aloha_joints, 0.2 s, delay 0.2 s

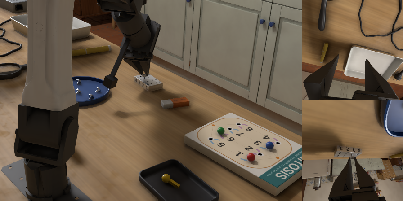R joints 28 12 120 6 94 2, 441 -107 35, 62 26 -74, -41 91 -2, 12. L joints 0 25 72 82 89 0, 399 297 127, 0 -2 -100, 1 100 -2, 75. Camera -174 -773 418, 62 64 -45, 73 -69 2
[-0.002, 0.437, 1.264, 1.440, 1.548, -0.009, 1.00, 0.491, 0.202, 2.096, 0.106, 1.636, 0.039, 0.16]

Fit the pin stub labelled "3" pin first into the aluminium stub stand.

[-0.002, 0.437, 1.264, 1.440, 1.548, -0.009, 1.00, 0.492, 0.213, 2.110, 0.080, 1.636, 0.039, 0.13]
